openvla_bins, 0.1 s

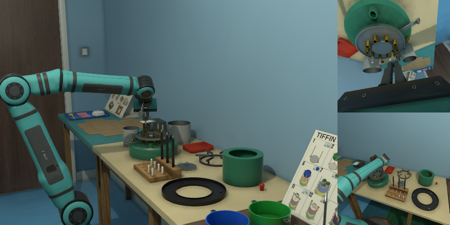R -115 26 1991, -3 63 77, -100 3 -6, 7. Camera 614, -2 -98 -20

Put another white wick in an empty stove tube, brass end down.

127 131 139 128 128 128 0
